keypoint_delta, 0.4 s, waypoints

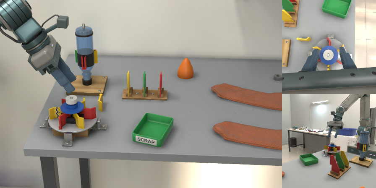R -181 538 1010, 53 85 4, 8 0 -100, 48. Camera 678, 0 49 87, 100 0 0

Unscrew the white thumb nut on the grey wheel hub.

R549498506399536493399536493
